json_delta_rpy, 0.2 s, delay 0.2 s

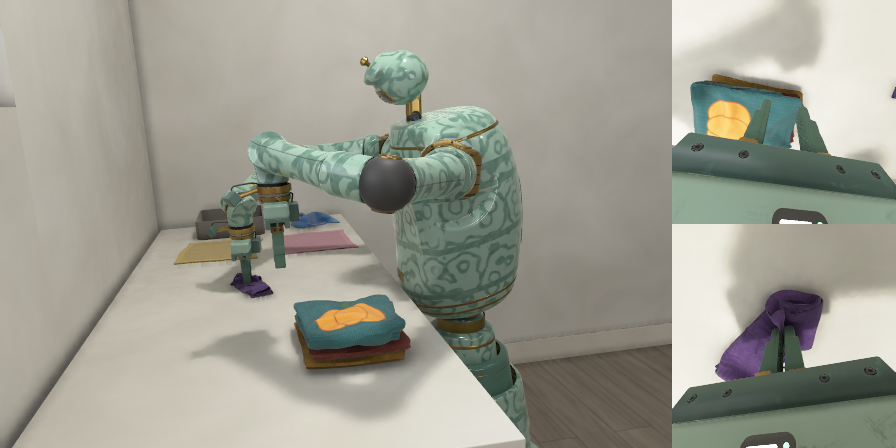R 547 -132 821, -2 -12 -99, -17 -98 12, 4. L 470 252 972, 0 0 -100, 0 -100 0, 35. Base. Camera 506 1371 1282, -13 -97 -22, -99 15 -6

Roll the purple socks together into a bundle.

{"right": {"position": {"x": 0.5, "y": -0.7, "z": 7.5}, "rotation": {"roll": -1.9, "pitch": 0.3, "yaw": -0.2}, "grip": 0.00}}
